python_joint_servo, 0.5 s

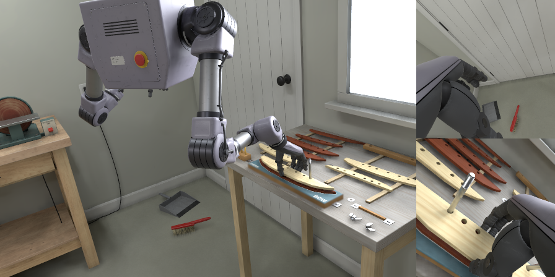R joints -31 3 114 -18 -53 38, 290 -328 43, -3 2 -100, 88 -47 -4, 45, tips 15 15 124, 23 76 126, 5 76 125, -13 75 122, -36 85 110. L joints 4 31 130 26 -92 19, 460 354 294, 1 0 -100, -100 1 -1, 96, tips 15 12 123, 26 -105 124, 5 -106 125, -16 -106 122, -39 -100 104. Torso joints 657. Base. Camera -846 -701 661, 79 49 -36, 48 -87 -13
right.servo_j([-0.537, 0.053, 1.981, -0.316, -0.930, 0.657])
right.gripper.move(0.045)
right.move_thumb(0.015, 0.015, 0.124)
right.move_index(0.023, 0.076, 0.126)
right.move_middle(0.005, 0.076, 0.125)
right.move_ring(-0.013, 0.075, 0.122)
right.move_little(-0.036, 0.085, 0.110)
left.servo_j([0.074, 0.542, 2.265, 0.452, -1.606, 0.324])
left.gripper.move(0.096)
left.move_thumb(0.015, 0.012, 0.123)
left.move_index(0.026, -0.105, 0.124)
left.move_middle(0.005, -0.106, 0.125)
left.move_ring(-0.016, -0.106, 0.122)
left.move_little(-0.039, -0.100, 0.104)
torso.move(0.657)
base.move(0.000, 0.000, 0.000)

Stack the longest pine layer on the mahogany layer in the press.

right.servo_j([-0.535, 0.053, 1.969, -0.318, -0.921, 0.661])
right.gripper.move(0.047)
right.move_thumb(0.014, 0.015, 0.124)
right.move_index(0.023, 0.077, 0.126)
right.move_middle(0.005, 0.077, 0.126)
right.move_ring(-0.013, 0.077, 0.122)
right.move_little(-0.036, 0.086, 0.110)
left.move_little(-0.040, -0.100, 0.104)
